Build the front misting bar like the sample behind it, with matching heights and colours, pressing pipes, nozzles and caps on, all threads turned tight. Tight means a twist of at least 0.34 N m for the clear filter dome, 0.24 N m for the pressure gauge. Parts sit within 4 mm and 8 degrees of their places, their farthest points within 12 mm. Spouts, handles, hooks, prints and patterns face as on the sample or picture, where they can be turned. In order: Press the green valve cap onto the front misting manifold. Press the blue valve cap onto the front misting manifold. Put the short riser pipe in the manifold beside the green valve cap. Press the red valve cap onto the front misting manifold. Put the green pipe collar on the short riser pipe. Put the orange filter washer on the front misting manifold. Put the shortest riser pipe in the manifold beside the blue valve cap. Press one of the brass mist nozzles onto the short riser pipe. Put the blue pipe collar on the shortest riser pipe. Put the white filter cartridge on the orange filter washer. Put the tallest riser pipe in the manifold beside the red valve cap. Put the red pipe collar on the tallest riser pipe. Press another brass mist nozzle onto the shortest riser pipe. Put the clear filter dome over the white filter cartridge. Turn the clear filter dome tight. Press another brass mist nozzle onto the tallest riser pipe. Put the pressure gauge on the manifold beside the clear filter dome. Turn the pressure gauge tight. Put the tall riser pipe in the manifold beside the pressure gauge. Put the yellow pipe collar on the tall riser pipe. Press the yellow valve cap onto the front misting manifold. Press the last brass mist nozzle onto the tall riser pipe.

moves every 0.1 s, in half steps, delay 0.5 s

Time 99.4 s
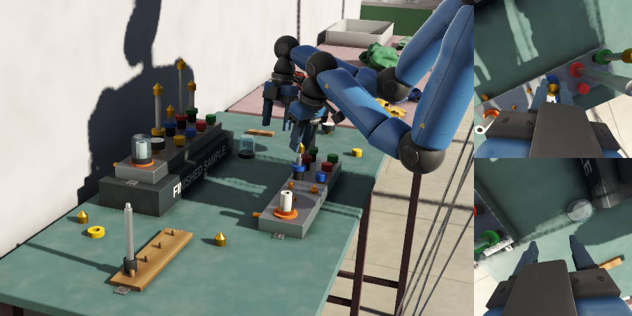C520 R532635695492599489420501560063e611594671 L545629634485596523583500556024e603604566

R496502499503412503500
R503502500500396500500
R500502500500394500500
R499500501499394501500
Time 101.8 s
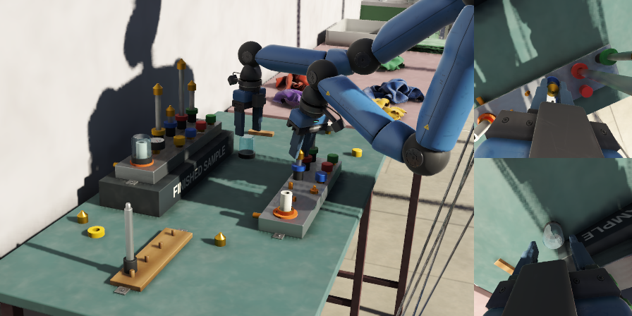C520 R514640696500600500430500428063e589575672 L545633634484596524583500556024e605605565

R499524501 L500496500
R501510499 L500494500
hold
hold
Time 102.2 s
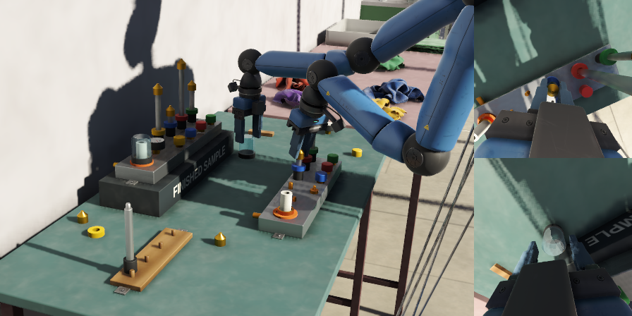C520 R514647696500600500430500428063e589575672 L545633634484596524583500556024e604605565

hold
L500496500
R501500501500500500469 L500498500501500501512
hold
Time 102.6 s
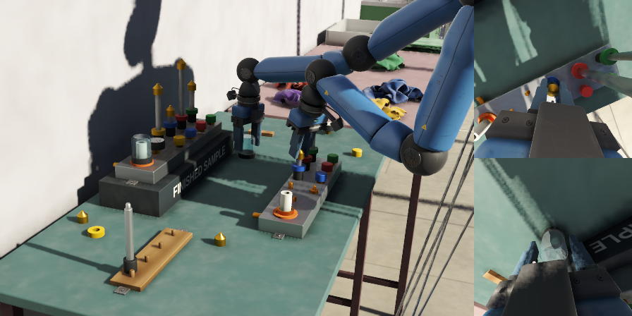C520 R514651696500600500430500428063e587573673 L545633634485596523583500556024e604605565

L500500500500500500500
hold
hold
hold
hold
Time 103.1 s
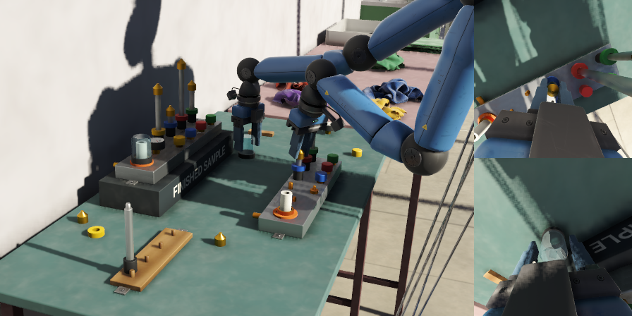C520 R514651696500600500430500428063e587573673 L545633634485596523583500556024e604605565

hold
hold
hold
R500498497 L501498499
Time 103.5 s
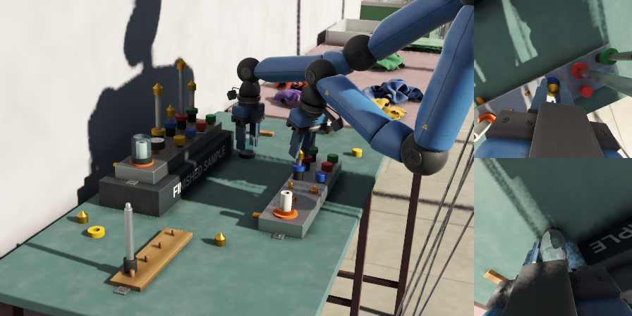C520 R514651696500600500430500428046e587573673 L545633634485596523583500556024e604605565

R501492493500498500500 L503484497
R502484483500494500500 L501470493501500501500
R508474456500486500500 L497454473504496504500
R512466427500478500500 L492448449507494507500
R515460409500474500500 L479460427512492508500
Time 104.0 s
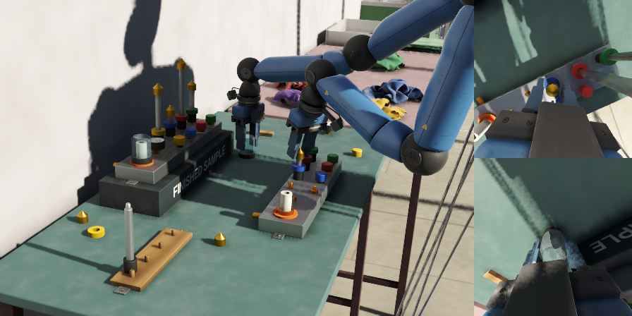C520 R514651696500600500430500428045e587573673 L545633634485596523583500556036e604605565

R515458400500472500500 L468480412513490509506
R514462397499472499500 L460496407512490511500
R516466399499472499500 L456508409510490509500
R515468400500472500500 L451516411509492508500
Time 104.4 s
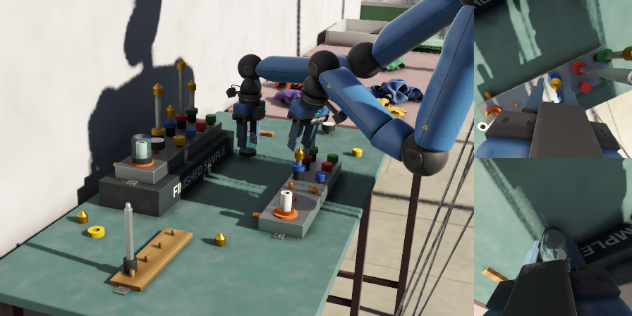C520 R515647690500600500436500423045e590577670 L545626630482595525582500557036e604605564

R515470400500472500500 L451520411507492507500
R514472397499472499500 L453522412506492508500
R516474396499472499500 L453524412506492508500
R516476396499472501500 L452526413506492508500
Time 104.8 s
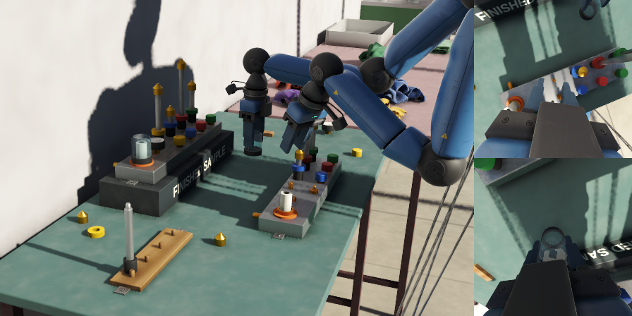C520 R518637665500600500456500410045e597586657 L536623609473590533577500564036e612607553

R517478397499472501500 L453528412508492510500
R517478397500470500500 L454528410508492510500
R517478397500470500500 L457526410508492510500
R520480397500470500500 L460528410508490510500
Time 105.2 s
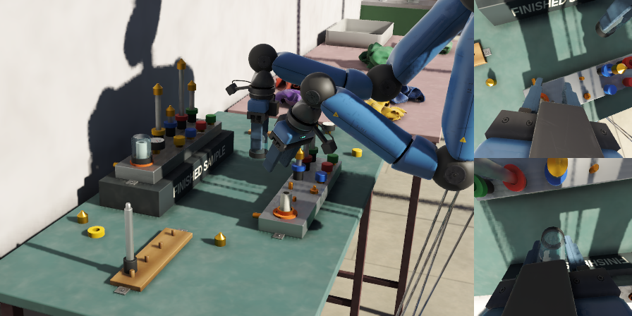C520 R521632645500600500474500404045e599588650 L526627592467587537574500567042e616607551

R523482397500468500500 L461530409508490510500
R526486397499466499500 L466532410506492508500
R526492397499466499500 L470536417503494506500
R524502398500470500500 L477532439
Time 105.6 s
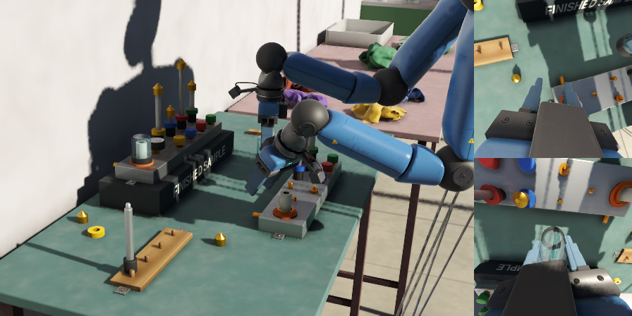C520 R524627622499600500496500400045e600588640 L516633572460582540570500571042e616607550

R523512405500476500500 L484522461
R518518430499484499500 L492510482
R512518457499492499500
R506510481 L501498501
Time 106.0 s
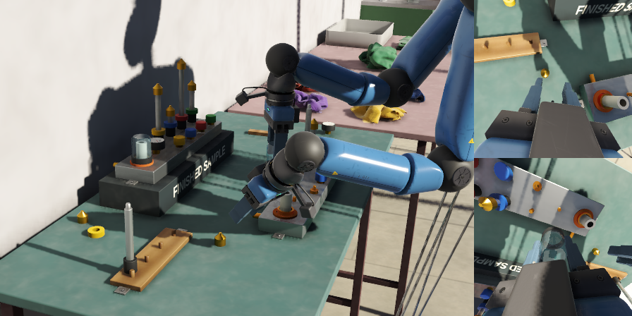C520 R529624599499600500521500402045e601586630 L507640552452577542566500575042e612607549

R504502496
hold
R500500500
R500502500
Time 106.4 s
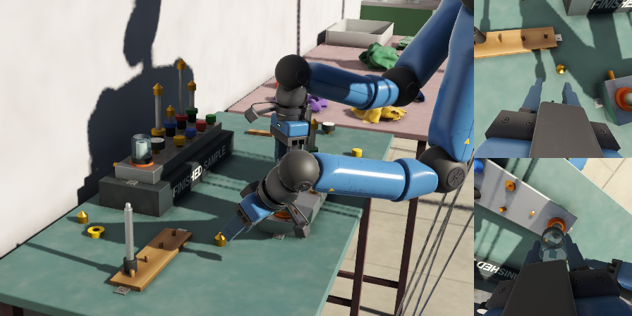C520 R533627580500600500537500407045e601583620 L504644544451577542565500576042e608607546

R499512501
R499522501
R500532500
R500538500
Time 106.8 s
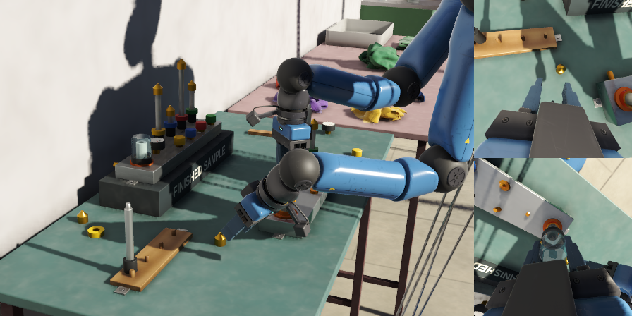C520 R534627579500600500537500407045e602583619 L504644545451577541565500576042e608607547

R500536500
R500530500
R500522500
R501514501
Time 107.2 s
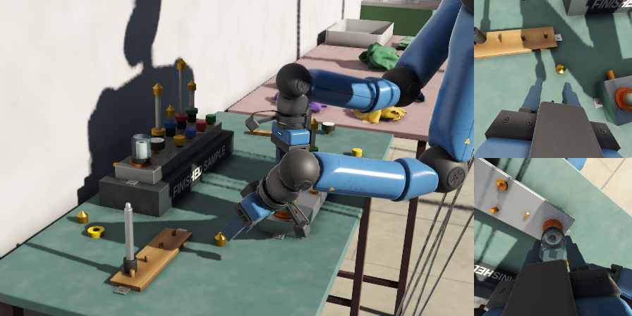C520 R534631579500600500537500407045e602583619 L504644544451577541565500576042e608607547

R501512501
R501512501
R501514501
hold
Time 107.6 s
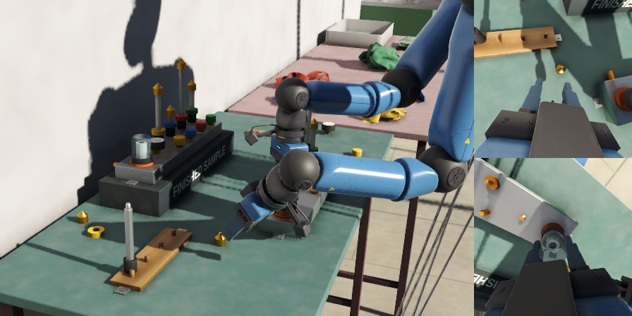C520 R534639579500600500537500407045e602583620 L504644544451577541565500576042e608607547

hold
R501498501
R501482501
R500460500
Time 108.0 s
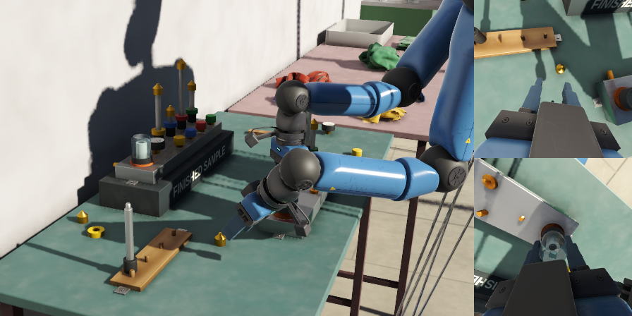C520 R534639579500600500537500407045e602583620 L505644545451577541565500576042e608606547

R503450500
R503452500
R500462500
R499480499
hold
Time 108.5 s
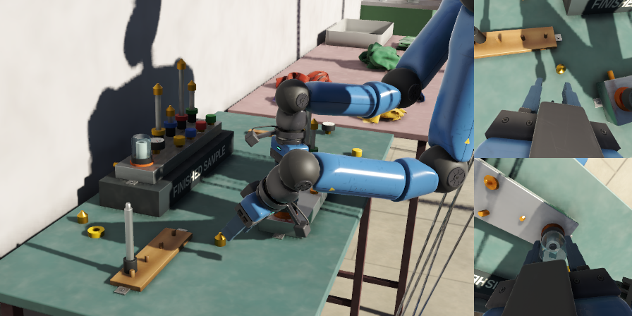C520 R534638579500600500537500407045e603584620 L504644544451577542565500576042e608607547

R500500500
hold
R501500501
R501510501
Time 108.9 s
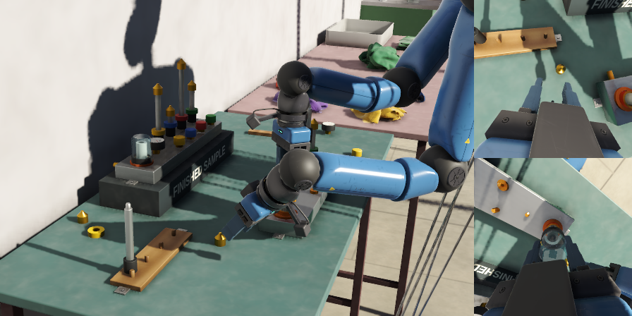C520 R534628579500600500537500407045e602583619 L504644545451577541565500576042e608607547

R500522500
R500534500
R500538500
R500536500
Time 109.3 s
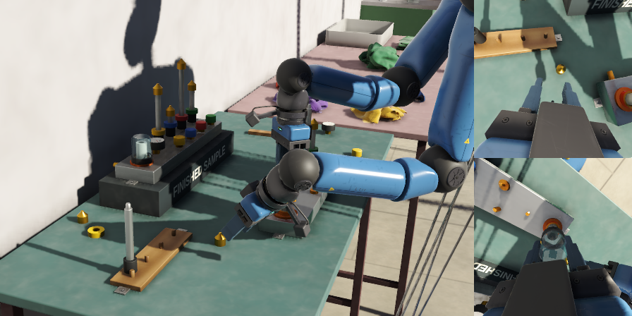C520 R534627579500600500537500407045e602582619 L504644545451577541565500576042e608607547

R500530500
R500522500
R501514501
R501512501
